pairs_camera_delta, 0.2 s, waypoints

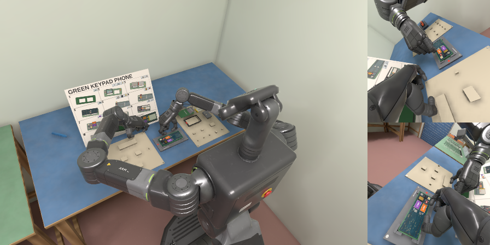R -80 55 1267, 3 76 65, -84 37 -39, 15, tips 17 26 107, 17 68 108, 6 44 74, -9 40 66, -21 40 59. L -238 64 1243, -8 67 74, -79 41 -46, 29, tips 16 -16 107, 16 -78 108, 6 -44 74, -10 -40 66, -22 -39 60. Base. Camera 1015, 9 -67 -74

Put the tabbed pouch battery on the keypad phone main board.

R: position x=+17 y=-17 z=+16 rotation rx=+0.0 ry=+6.1 rz=+7.4 grip=+7 thumb thumb_x=-1 thumb_y=-5 thumb_z=+0 index index_x=-1 index_y=+4 index_z=-1 middle middle_x=+0 middle_y=+0 middle_z=+0 little little_x=+0 little_y=+0 little_z=+0 | L: position x=+0 y=+0 z=+0 rotation rx=+0.0 ry=-0.1 rz=+0.0 grip=+1 thumb thumb_x=+0 thumb_y=-1 thumb_z=+0 index index_x=+0 index_y=+0 index_z=+0 middle middle_x=+0 middle_y=+0 middle_z=+0 ring ring_x=+0 ring_y=+0 ring_z=+0 little little_x=+0 little_y=+0 little_z=+0 | base forward=+0 left=+0 turn_left=+0.0
